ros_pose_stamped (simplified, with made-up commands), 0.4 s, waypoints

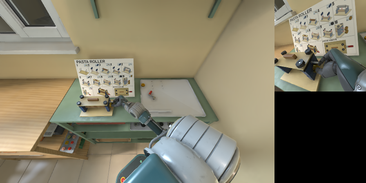R 493 -139 58, 52 65 -56, 78 -62 0, 0, tips 15 36 125, 16 57 125, 6 44 74, -10 40 66, -21 39 60. Base. Head -39 50. Camera 111 -52 619, 50 -40 -77, -63 -78 0
pose: {position: {x: 0.4930, y: -0.1392, z: 0.0583}, orientation: {x: -0.795, y: -0.383, z: -0.424, w: 0.204}}
gripper: {position: 0.0000}
thumb: {thumb_x: 0.0152, thumb_y: 0.0358, thumb_z: 0.1245}
index: {index_x: 0.0159, index_y: 0.0574, index_z: 0.1254}
middle: {middle_x: 0.0061, middle_y: 0.0437, middle_z: 0.0741}
ring: {ring_x: -0.0096, ring_y: 0.0400, ring_z: 0.0659}
little: {little_x: -0.0213, little_y: 0.0392, little_z: 0.0595}
base: {forward: 0.0000, left: 0.0000, turn_left: 0.000}
head: {pan: -0.680, tilt: 0.874}

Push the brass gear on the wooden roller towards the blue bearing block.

pose: {position: {x: 0.4928, y: -0.1372, z: 0.0569}, orientation: {x: -0.795, y: -0.383, z: -0.423, w: 0.204}}
thumb: {thumb_x: 0.0149, thumb_y: 0.0356, thumb_z: 0.1243}
index: {index_x: 0.0156, index_y: 0.0586, index_z: 0.1260}
middle: {middle_x: 0.0060, middle_y: 0.0437, middle_z: 0.0738}
ring: {ring_x: -0.0096, ring_y: 0.0401, ring_z: 0.0656}
little: {little_x: -0.0209, little_y: 0.0393, little_z: 0.0592}
base: {forward: 0.0001, left: 0.0002, turn_left: 0.000}
